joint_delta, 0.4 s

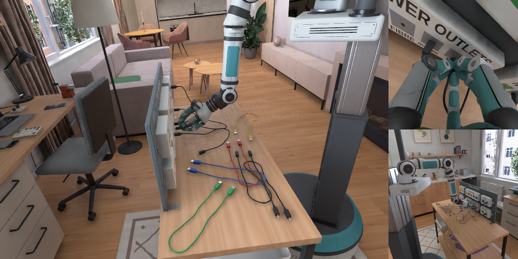R joints -43 82 92 12 -53 107, 568 412 901, 74 45 -51, 36 -89 -27, 10, tips 0 -13 146, 11 -4 145, 7 10 145, -7 12 146, -13 -6 147. Torso joints 943. Base. Camera 21 1221 1410, 45 -75 -48, -88 -47 -9

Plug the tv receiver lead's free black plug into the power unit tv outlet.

R505533477477427502490t500501499i499501499m499499499r501496498l505502498 B500500500
